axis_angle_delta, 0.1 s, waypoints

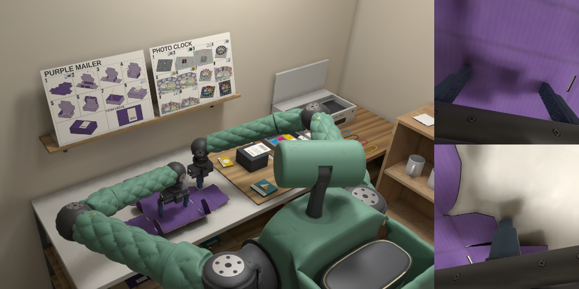R 851 -194 14, 0 1 -100, -1 -100 -1, 0. L 776 -9 16, 10 0 -100, -1 -100 0, 109. Base. Camera -456 706 1285, 67 -50 -55, -58 -81 4

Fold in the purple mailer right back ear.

right position: 0.0 0.3 -0.4; rotation: -0.29 -0.96 0.01 0.1
left position: -0.1 0.0 -1.0; rotation: 0.98 -0.18 0.05 0.9; gripper: 11.0
base: 0.0 0.0 0.0
